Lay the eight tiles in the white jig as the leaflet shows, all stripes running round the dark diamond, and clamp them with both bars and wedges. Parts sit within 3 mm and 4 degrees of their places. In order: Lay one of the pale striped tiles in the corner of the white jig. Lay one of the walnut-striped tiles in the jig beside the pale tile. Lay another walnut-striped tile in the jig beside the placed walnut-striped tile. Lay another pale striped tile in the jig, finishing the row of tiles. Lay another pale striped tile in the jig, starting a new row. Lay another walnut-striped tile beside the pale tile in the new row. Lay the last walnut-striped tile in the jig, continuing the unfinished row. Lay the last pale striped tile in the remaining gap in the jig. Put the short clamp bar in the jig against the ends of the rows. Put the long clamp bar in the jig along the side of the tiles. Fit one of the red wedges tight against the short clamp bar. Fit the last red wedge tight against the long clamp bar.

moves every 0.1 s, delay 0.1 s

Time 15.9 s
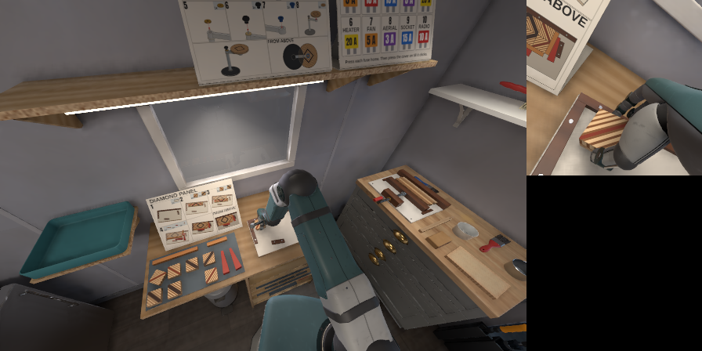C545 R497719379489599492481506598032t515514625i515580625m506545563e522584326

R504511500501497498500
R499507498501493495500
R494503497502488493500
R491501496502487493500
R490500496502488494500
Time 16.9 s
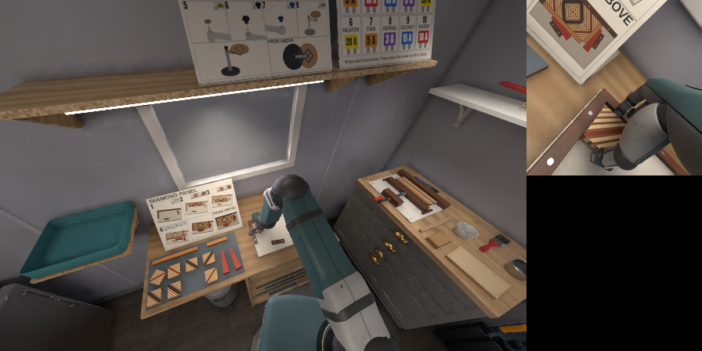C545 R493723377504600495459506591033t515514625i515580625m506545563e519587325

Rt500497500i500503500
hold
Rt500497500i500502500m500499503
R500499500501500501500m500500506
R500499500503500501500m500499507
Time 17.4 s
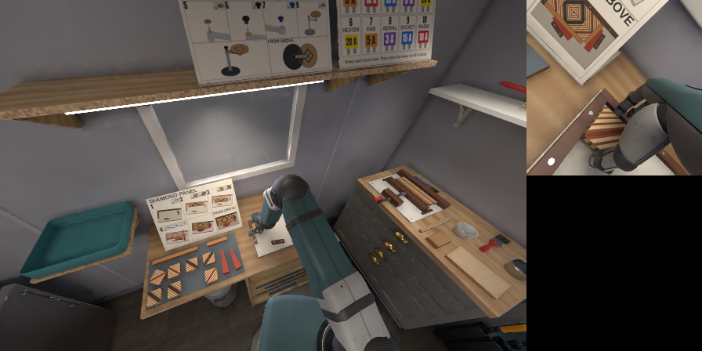C545 R493723377503600496459505591039t515509625i515584625m506544566e519587325

R501498499507500503500m500500506
R502497498512500505500m500500505
R504496497515501507500
R506496498515502507500m500500502
R505497501511502506500
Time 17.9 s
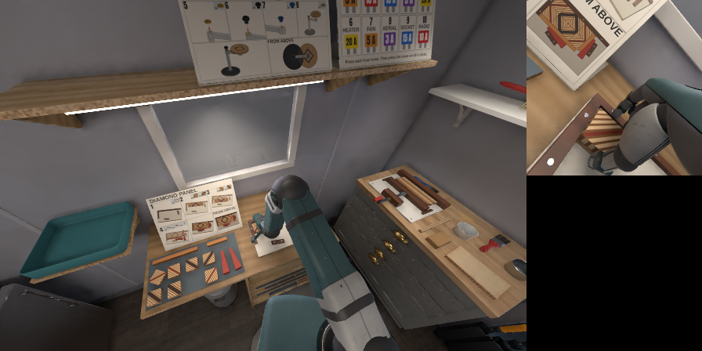C545 R494722377495599515461484591040t515509625i515584625m506544573e519588326

R502498503507501504500m500500501
R498500506
R495501508501500501500
R494501508
R496501506
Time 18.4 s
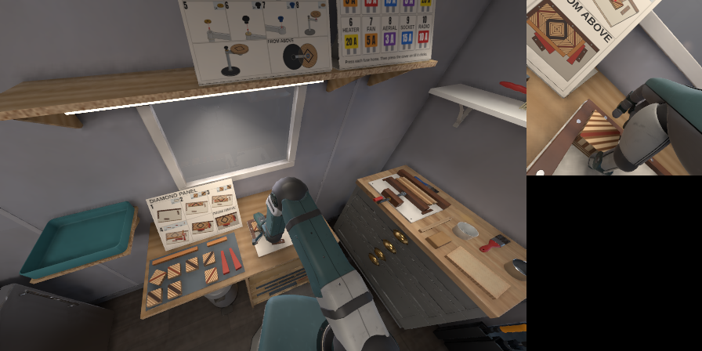C545 R493721380490597524463474589040t515508625i515584625m506544574e519591327

R498500503
hold
Rt500501500
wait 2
R501498499
R501495498t500501499
R499488496499500501500
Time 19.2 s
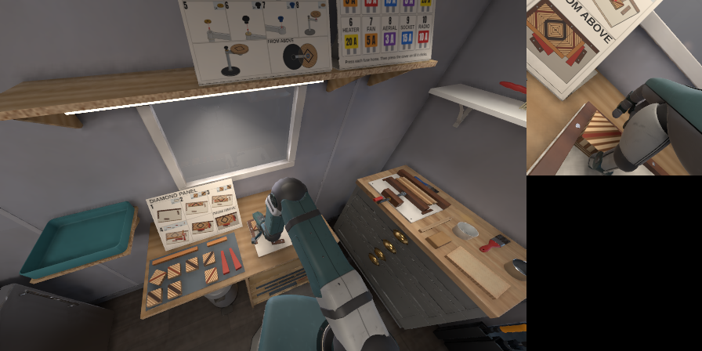C545 R492721380490597524463474589040t515509625i515584625m506544574e519591327

R495482493498501502500t500499500
R486481487496500504500
R475484480494500505500i500501500
R467490475493499506500
R463497472493499507500
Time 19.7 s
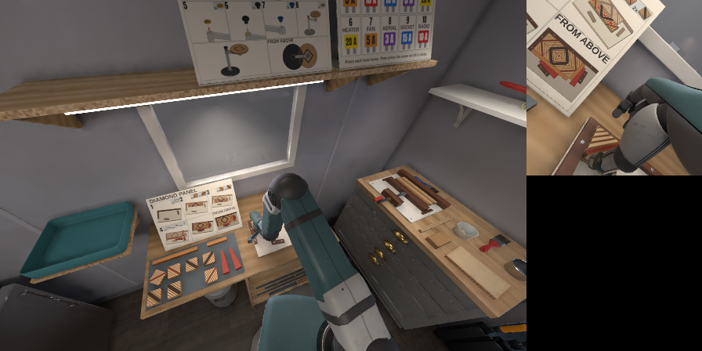C545 R484712373484597517465478591041t515508624i515585625m506544574e514581321

R461500472493499507500
R460500471492499506500i500501500
R460500470492498505500
R460500470492499505500t500499500
R460500471492499505500
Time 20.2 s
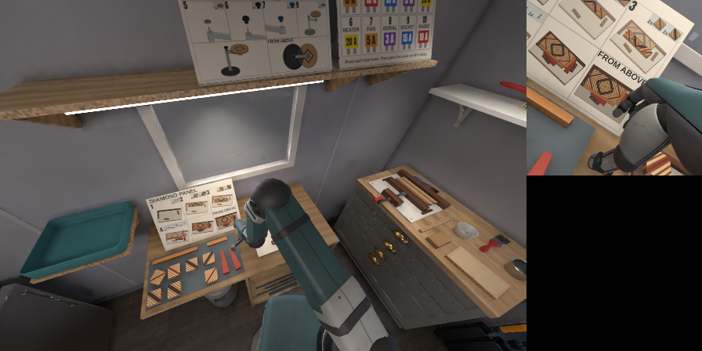C545 R465712359473596504465486592041t515508624i515586625m506544574e505580314

R460500471492499505500
R461501470491499504500
R461502470491499504500t500499500i500501500
R464506473492500504500
R470511477493501503500
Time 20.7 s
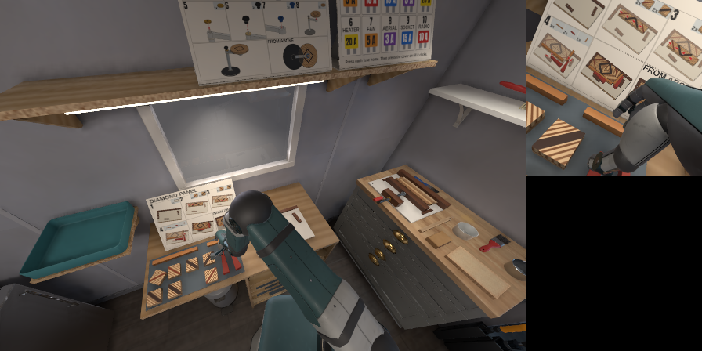C545 R441713341465593487464499593042t515507624i515586625m506544574e492582304

R480513485495501502500
R489512492497501501500
R496507496
hold
hold
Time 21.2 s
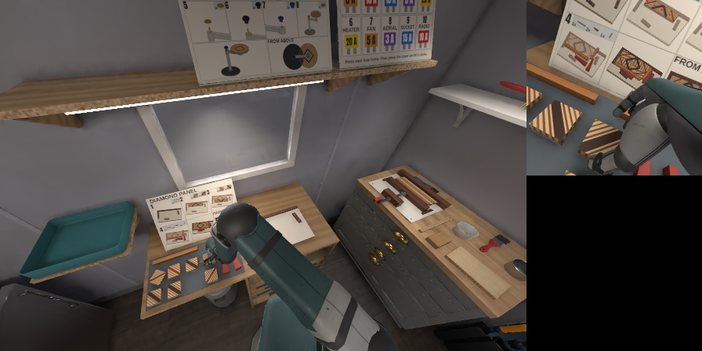C545 R434718335462591481465505594043t515507624i515587625m506544574e488586302

R500506500
R500512500i501499500
R500516500500500499500i501500500
R499517500t500504500i500495500
R500514500i500494500
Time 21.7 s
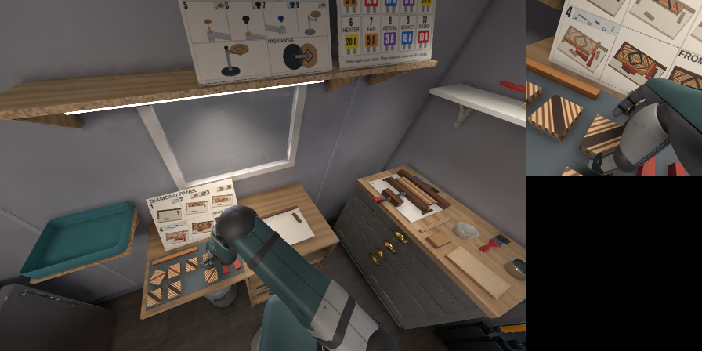C545 R434722335463591481465505593043t515507624i515586625m506544574e487590303

R500508500500500500500t500504500
Rt500504500i500496500
hold
Rt500503500i500497500
Rt500502500i500497500
Rt501506500i501492500m500500498
Rt501511499i501488499m500500497
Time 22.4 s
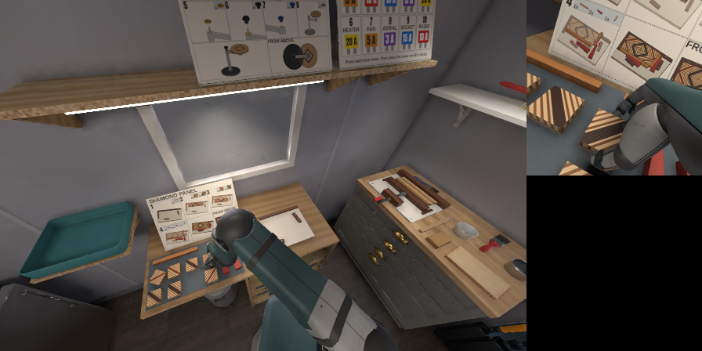C545 R433727335463591481465506593034t515512625i515579625m506544574e486594303

Rm500500497
Rt501514498i501488498m500500497
Rm500500497
R500497500i501487498m500500497
R501492500t500512499m500500497
R503482501501499499500
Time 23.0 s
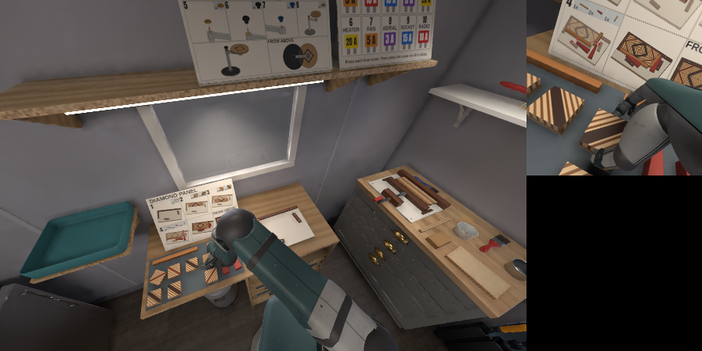C545 R434726335463591481465506593032t515513624i515578625m506544568e486593303

R506474504502498498500i501488498m500500497
R514471509503498496500
R524473515503499495500t501512499m500500497
R534482521503500494500
R540491524503501494500
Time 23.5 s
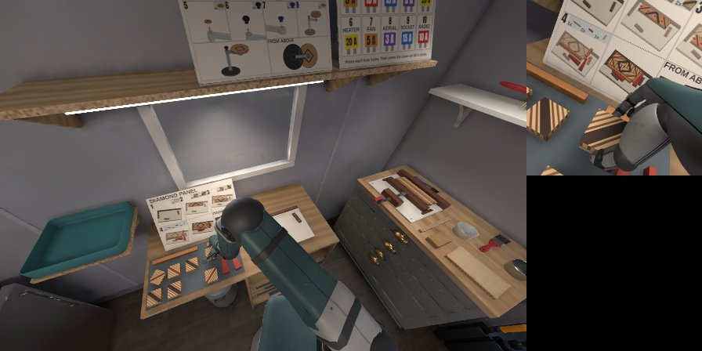C545 R442712340469594484463503593033t515513624i515578625m506544564e494579305

R542496526503502494500t501513499m500501499
R543498528503502494500
R544498528503502494500
R545498527502502494500
R545498528502502493500
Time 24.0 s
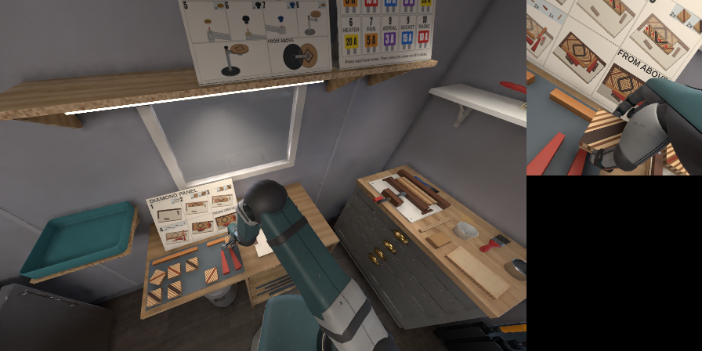C545 R465711355480597490467502594033t515513624i515578625m506545563e507575313

R544499528502502494500
R544499528502503494500
R545499528501502494500
R545498528501502493500
R544499528501502494500
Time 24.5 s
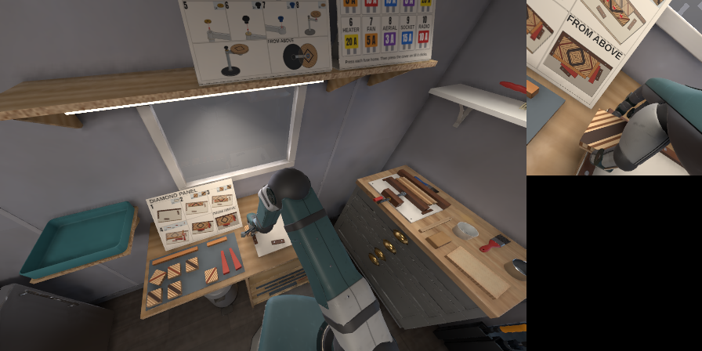C545 R489710370491599494471503596033t515513624i515578625m506545563e520574320

R542503527501501494500
R538508523500501494500
R527510516500500496500
R515510509500499497500
R507507504
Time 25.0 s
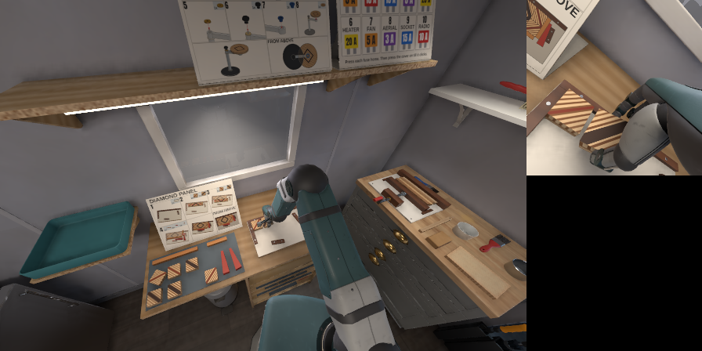C545 R507714381501600495473505596033t515513624i515578625m506545563e528579325

hold
hold
hold
R501503500500501500500
R501508501
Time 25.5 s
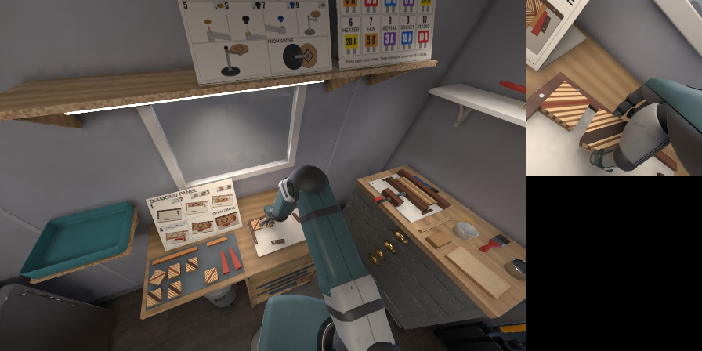C545 R509715382501600494473506596033t515513624i515578625m506545563e529580326

R501513501500501500500
R501515501
R501514500501499499500
R501511499501497498500
R496507497501496498500
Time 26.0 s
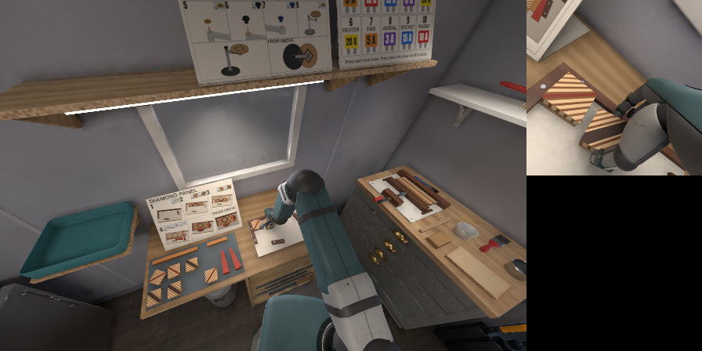C545 R509722382503600495471506596033t515513624i515578625m506545563e528586328

R490503496501495498500t501510499i501491499
R491501496500496499500t500503500i500497500
R494501498t500499500i500501500
R497500499t500497500i500503500
Rt500496500i500504500
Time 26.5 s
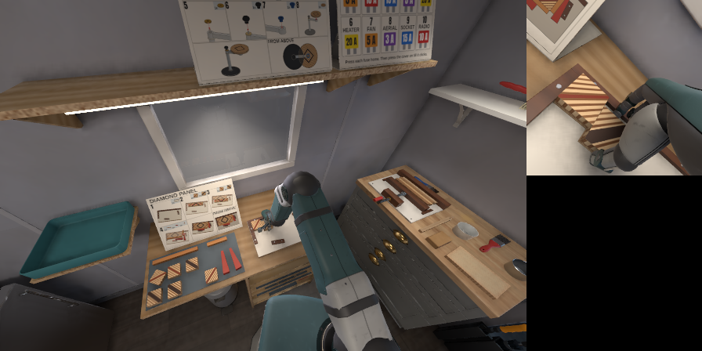C545 R506723381504600496467506594035t515511625i515579625m506545563e526587328

hold
Rt500499500i500503500m500499503
Rm500499507
Rm500498507
R501499500502500500500m500500506
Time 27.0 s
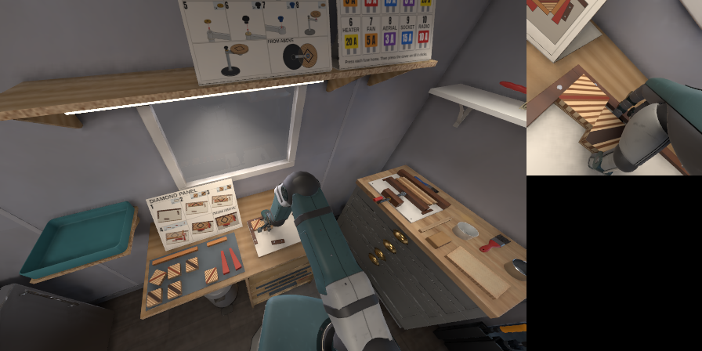C545 R506723381504600496467506594039t515509624i515584625m506543569e526587328

R501499499505500501500m500500505
R501498498509500503500
R502497497513500504500
R505496497516500504500
R507496498516500503500
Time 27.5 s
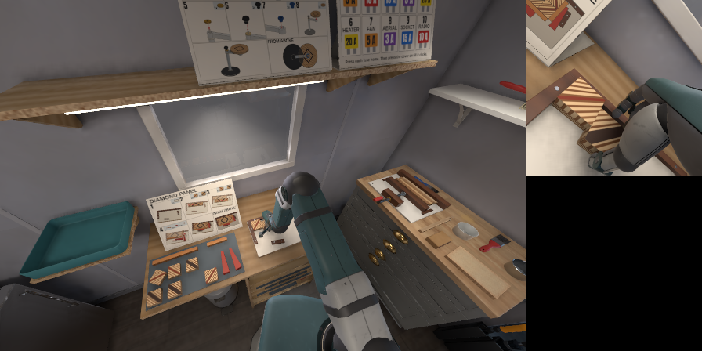C545 R506722381500599512467489594039t515509624i515584625m506543574e526587328

R505497501511500502500
R501499504506500501500
R497500507503500501500
R495501509
R495501508
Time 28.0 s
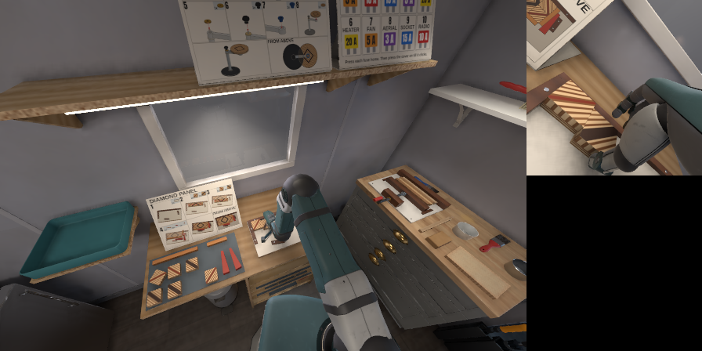C545 R507721384496596527467474591039t515509625i515584625m506543574e526591330

R496501505
R498500502
R499500501500500500500
hold
hold
R501497499
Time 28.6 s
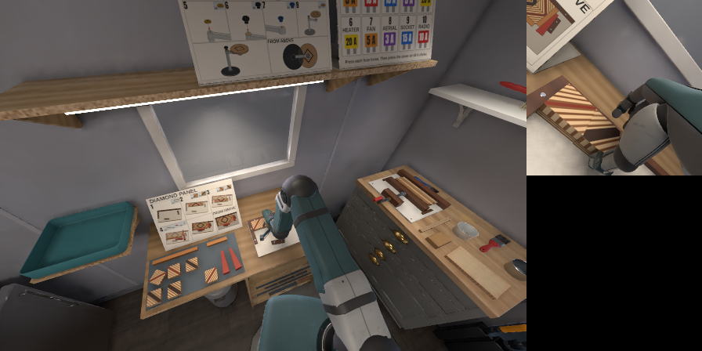C545 R505721385496596526467474591039t515509625i515584625m506543574e526592330

R501494497
R498486495499500501500
R492479492498500503500i500501500
R479480486497500505500
R467486479496498506500
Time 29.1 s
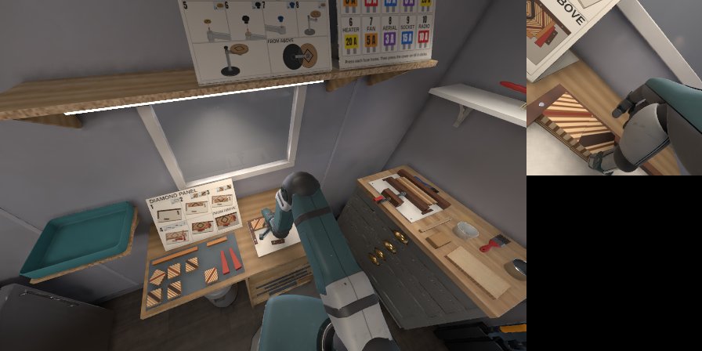C545 R504716383494597525468474591040t515509625i515584625m506543574e525586327

R459493475495497507500
R456498473494497507500
R455500472494497507500
R454500472494497507500t500499500i500501500
R453500472493497506500
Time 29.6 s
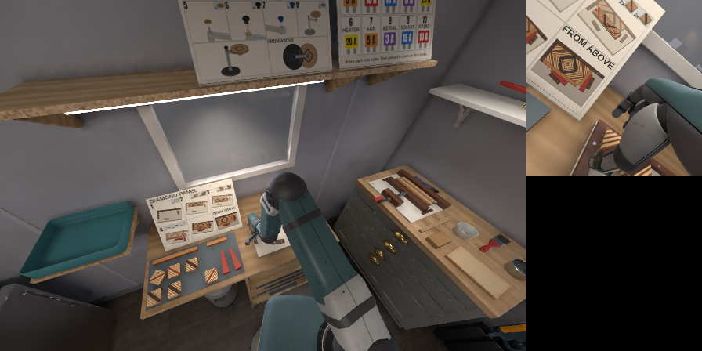C545 R482712370481597515466479592040t515509625i515585625m506543574e514581320

R453500472493497506500
R454500472494497506500
R454500472493497505500i500501500
R454500472493497505500
R454499472493497505500t500499500
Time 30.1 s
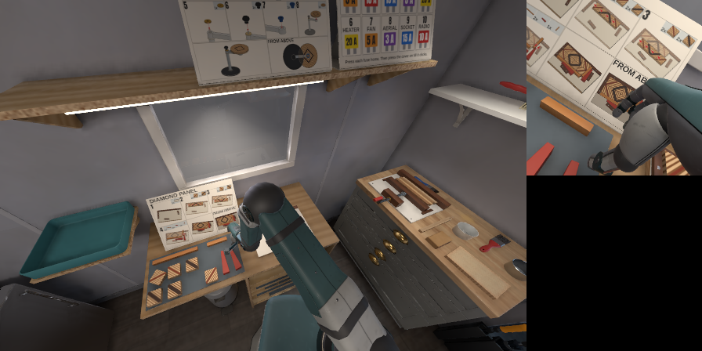C545 R454712353469595500462488592041t515508625i515586625m506543574e498581310

R454500472493497504500
R453500472492498504500
R454500472492498504500
R455502472493498504500
R457506474493499503500
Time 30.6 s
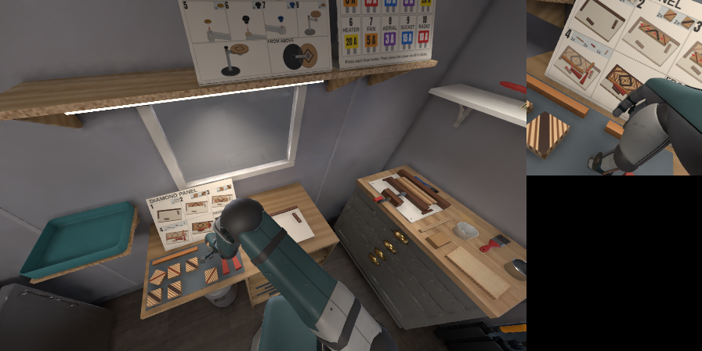C545 R429712337463592485459498591042t515507625i515586625m506543574e487584300

R462510477493500503500t500499500i500501500
R475513484495501502500
R487513491497501501500
R495507497
R499502499
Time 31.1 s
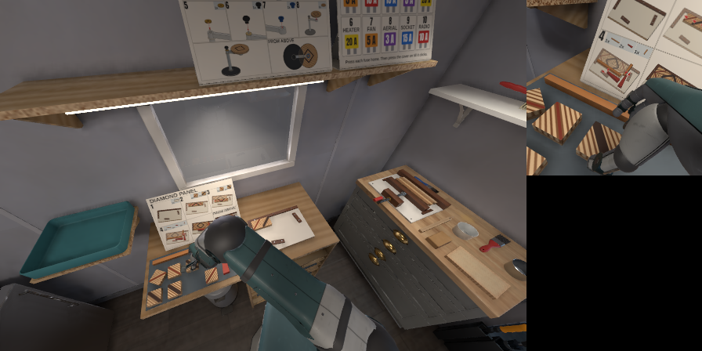C545 R415718328459588477459505591043t515507625i515587625m506543574e481591296

hold
hold
R500506500
R500512500i500499500
R500517499t500501500
R500518499t500504500i500495500
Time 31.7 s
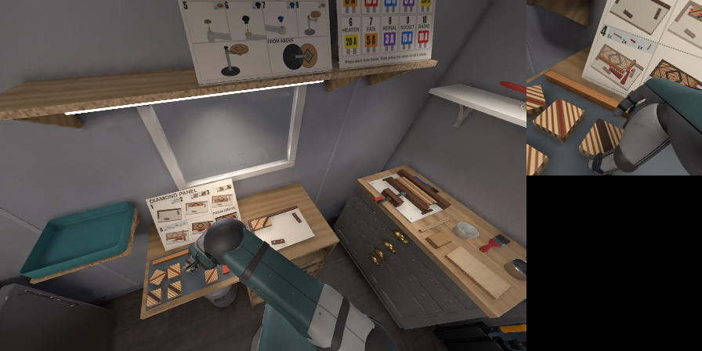C545 R414721328459588477459505591043t515507625i515587625m506543574e480595296

R501513500i500495500
R501507500i500495500
Rt500503500i500496500
R500501500t500503500
Rt500503500i500497500
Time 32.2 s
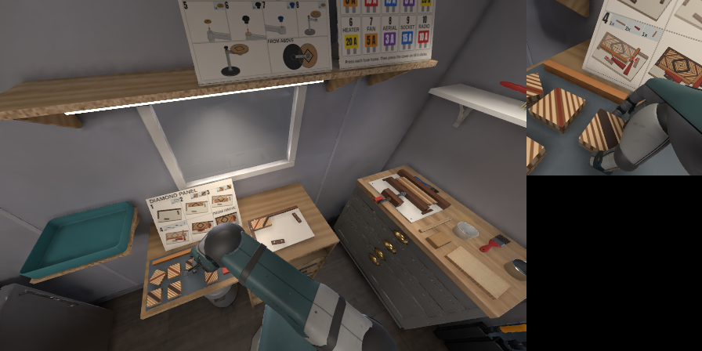C545 R414727328459588477459505591036t515511625i515581625m506543574e479599297

Rt500501500i500498500
Rt500505500i501494500m500500499
Rt500510499i501490499m500500497
Rt500511499i501489499
Rt501513498i501487498m500500497
R500499500m500500497
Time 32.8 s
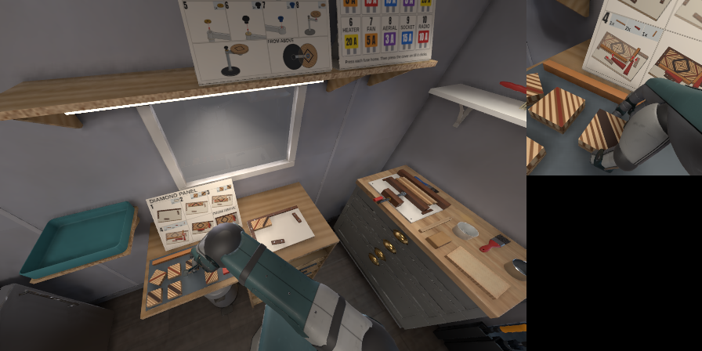C545 R414727328459588477459505591033t515513624i515578625m506543571e480599297

R500496500m500500497
R501492500t501512499m500500497
R503483501
R506474503501499498500m500500497
R516471508502499497500
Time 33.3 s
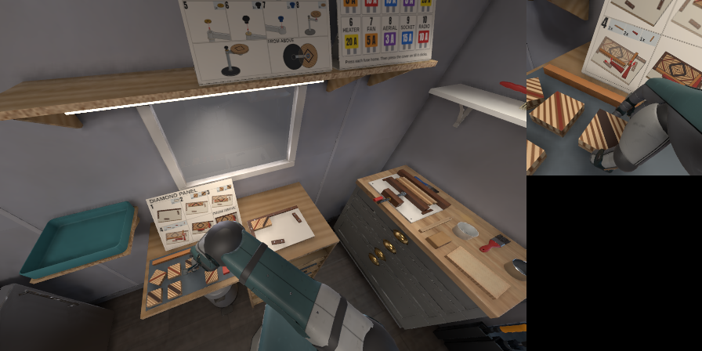C545 R415723328459588477459505591032t515513624i515578625m506543567e481595296

R526473514502501497500t501513499m500500497
R535482519502502496500
R542492523503503496500
R545497524503504496500m500501499
R546499525502504495500
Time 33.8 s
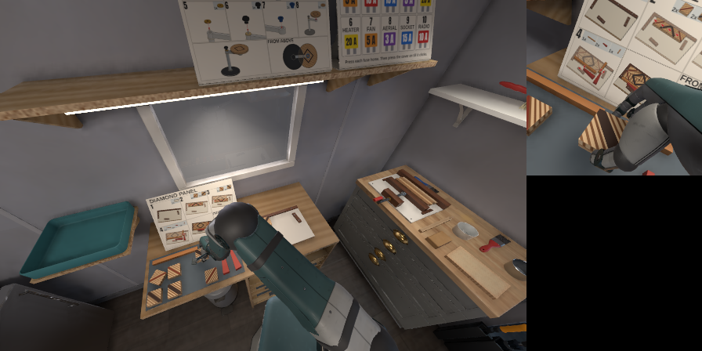C545 R433711338465592483462503593032t515513624i515578625m506543564e491581302

R545498525502504495500
R546498525502505496500
R546499525502505495500
R546499525501505495500
R546499526501505495500
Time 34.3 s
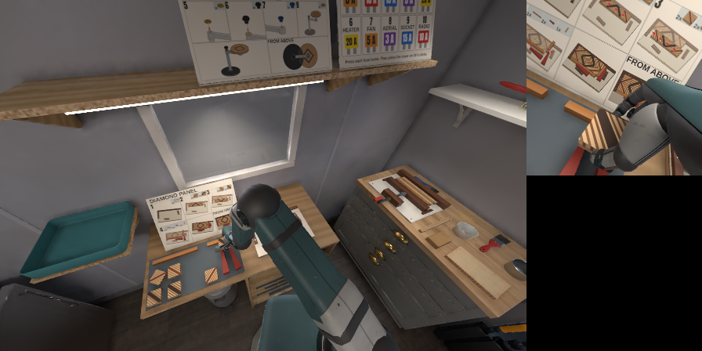C545 R455711350471595488470502595033t515513624i515578625m506544563e500577309

R547499526501505495500
R547498526501505495500
R547498526501505496500
R547499525501505496500
R547499525501505495500
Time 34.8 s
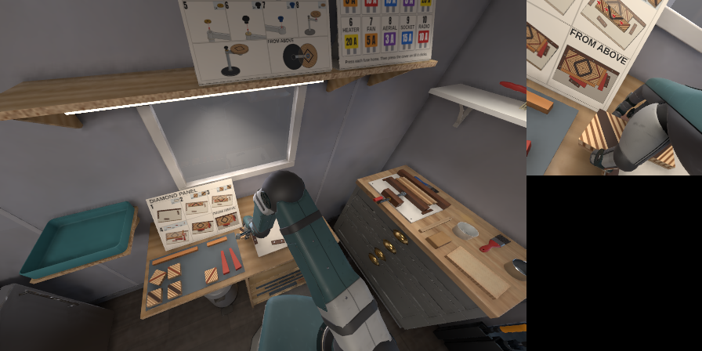C545 R483710365479598493481503598033t515513624i515578625m506544563e517575318

R547499525500505495500
R547499526500505495500
R547499526500505496500
R546500525500505496500
R544503524500504496500
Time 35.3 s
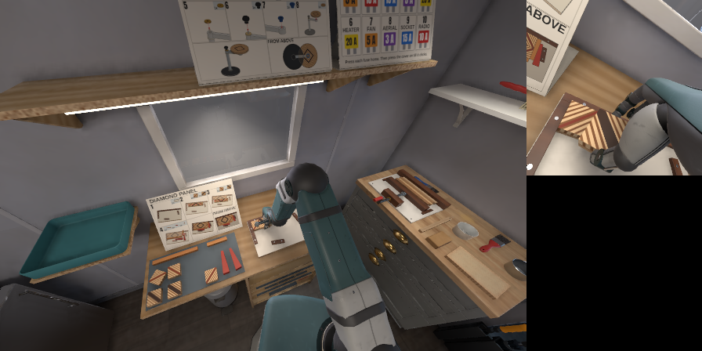C545 R508710379487599495491504600033t515513624i515578625m506544563e531575324

R540507521499503496500
R528510515499502497500
R516510509500501498500
R508506504
R503502501
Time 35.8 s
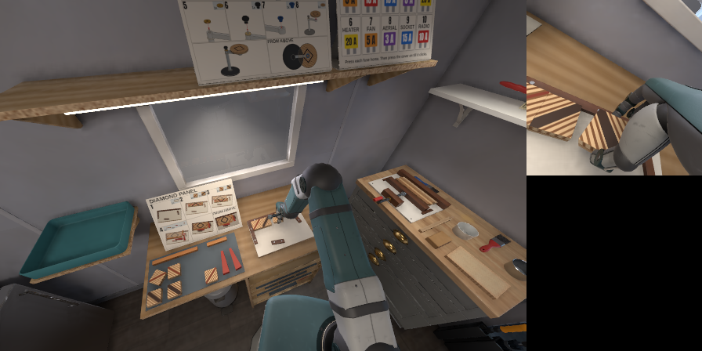C545 R523714388492600494495505600033t515513624i515578625m506544563e538580328

hold
hold
R499504500
R499509501500499499500
R500514501
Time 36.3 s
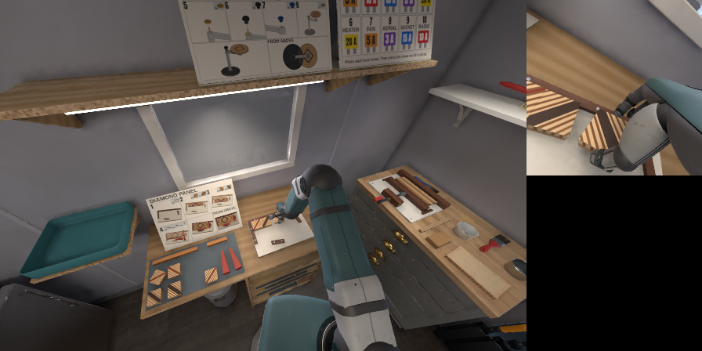C545 R523717388493600494495505600033t515513624i515578625m506544563e538582329

R501516500
R504514499500499499500
R504510499500497497500
R500506499501492495500
R496504498501487493500
